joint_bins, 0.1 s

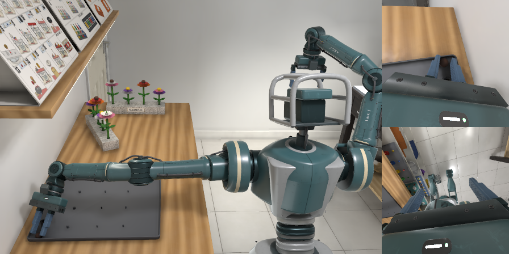R joints 160 15 -131 67 -26 108 -143, 395 -132 397, 0 0 -100, 0 -100 0, 110. L joints 74 102 -100 33 -113 81 97, -57 875 29, -67 25 -70, 35 94 0, 26. Torso joints 299. Base. Camera -1011 464 899, 89 -8 -45, -7 -100 4

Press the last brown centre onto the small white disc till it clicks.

128 128 128 128 128 128 128 255 128 127 127 127 129 128 128 60 128 128 128 128
